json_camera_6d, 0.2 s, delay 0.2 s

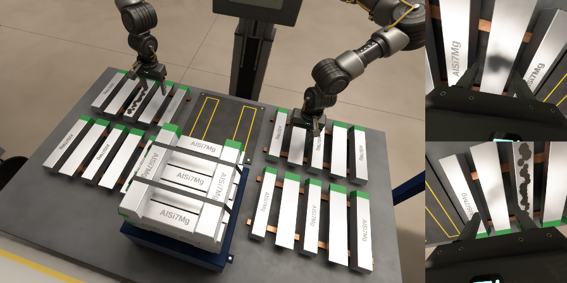R -232 -208 957, -1 56 83, -95 -26 16, 70. L 330 -21 915, -2 56 83, -96 -25 15, 70. Base. Camera 788, 2 -56 -83
{"right": {"position": [-0.232, -0.208, 0.957], "rotation": [-0.303, 0.786, -0.538, -0.953, -0.258, 0.160], "gripper": 0.070}, "left": {"position": [0.330, -0.021, 0.915], "rotation": [-0.295, 0.790, -0.537, -0.955, -0.253, 0.152], "gripper": 0.070}, "base": [0.000, 0.000, 0.000]}

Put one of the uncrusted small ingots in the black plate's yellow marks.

{"right": {"position": [-0.232, -0.208, 0.957], "rotation": [-0.303, 0.786, -0.538, -0.953, -0.258, 0.160], "gripper": 0.070}, "left": {"position": [0.330, -0.022, 0.916], "rotation": [-0.295, 0.790, -0.537, -0.955, -0.254, 0.152], "gripper": 0.044}, "base": [0.000, 0.000, 0.000]}
